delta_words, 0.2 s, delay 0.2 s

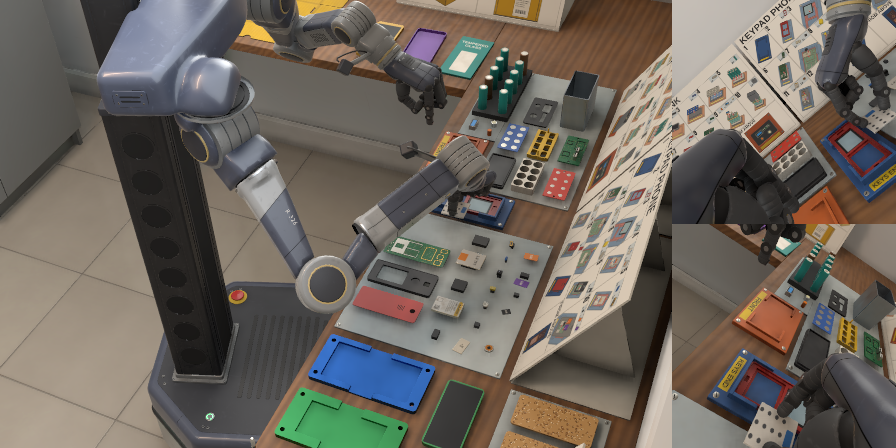R 153 1180 1283, -13 99 6, 42 0 91, 13, tips 15 29 125, 15 69 125, 6 45 63, -10 43 56, -22 42 51. L 115 1115 1463, 27 95 -16, -81 32 50, 0, tips 21 -44 80, 18 -48 124, 6 -44 74, -10 -40 66, -22 -38 59. Base. Camera 1992, -4 69 72, 100 6 0

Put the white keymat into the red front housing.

R right 3 down 13 away 53 tipaway 0 close 13t501508498i501492498m500500501r500500500l501500500 L right 0t500500500i499499501m500500500r500500501l500500500
